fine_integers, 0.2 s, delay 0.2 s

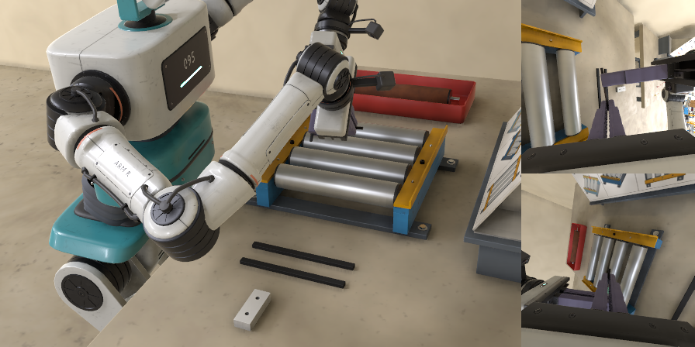R 453 -5 211, 0 70 -71, 1 -71 -70, 4. L 392 -4 201, 0 -70 -71, 0 -71 70, 5. Base. Camera 677 -1054 755, -31 80 -51, 95 32 -8
45305,-493,21105,-23607,-70,2,448,39211,-417,20070,23595,-4,-29,537,0,0,0

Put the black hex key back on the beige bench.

45319,-511,21137,-23604,-51,14,0,39186,-26,20465,23587,4,11,2033,-7,1,-2
